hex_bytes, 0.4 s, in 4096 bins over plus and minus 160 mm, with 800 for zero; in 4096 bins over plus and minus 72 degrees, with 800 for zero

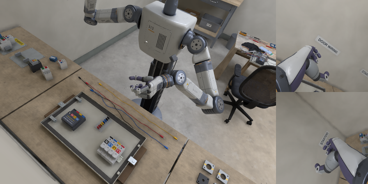R -377 333 853, -44 -2 -90, -90 -6 44, 36, tips 16 8 121, 16 75 108, 6 44 74, -10 40 66, -21 39 60. L 37 491 456, -99 13 10, 13 25 96, 36, tips 16 -8 121, 16 -75 108, 6 -43 74, -10 -40 66, -21 -39 60. Base. Camera 942, 11 76 64, 99 -14 0

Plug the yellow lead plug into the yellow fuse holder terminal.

4BF67B82992C75F67DDA08138B07A580F79B8018008008008008008008008008005D08A26E07866F78D6D9F8137567A580F865801800800800800800800800800800800800800
